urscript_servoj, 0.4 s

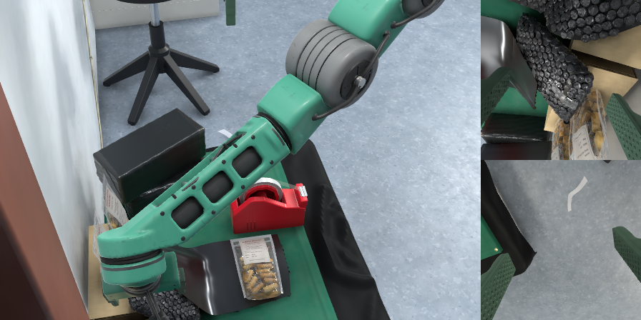R joints 10 -46 30 112 40 -119 30, 253 -279 266, 0 0 -100, 0 -100 0, 104. L joints 34 14 26 33 49 -101 90, 441 450 156, 4 -34 -94, 99 12 0, 101. Torso joints 40. Base. Camera 320 990 1005, -5 -70 -71, -100 8 -1
servoj([0.1706, -0.7964, 0.5299, 1.9495, 0.7024, -2.0741, 0.5312]) # right
rq_move(0) # right
servoj([0.6009, 0.2467, 0.4620, 0.5722, 0.8519, -1.7556, 1.5699]) # left
rq_move(7) # left
set_torso([0.040])
set_base([0.000, 0.000, 0.0000])

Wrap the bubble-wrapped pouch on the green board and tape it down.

servoj([0.5799, 0.3725, 0.3012, 0.4723, 0.7867, -1.5732, 1.4699]) # left
rq_move(35) # left
set_base([0.000, 0.000, 0.0001])
